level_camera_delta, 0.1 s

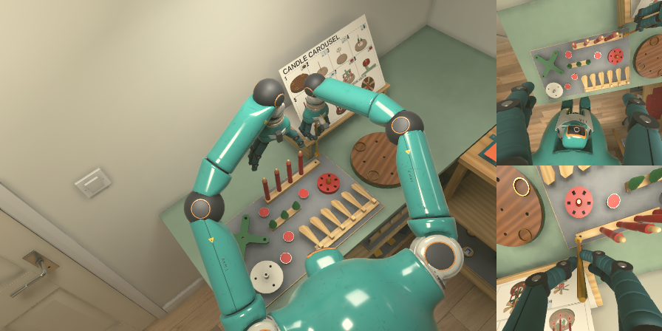R 89 1080 857, 1 100 0, -92 1 -38, 6, tips 0 -9 146, 12 8 146, -12 21 146. L -42 870 631, 0 100 0, 92 0 38, 126, tips 0 75 145, 12 -74 147, -12 -74 147. Base. Camera 1286, -12 82 56, 99 14 0

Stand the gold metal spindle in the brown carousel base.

R515497500499502499494t500505498i500493497m500500500 L500500500 B500500500
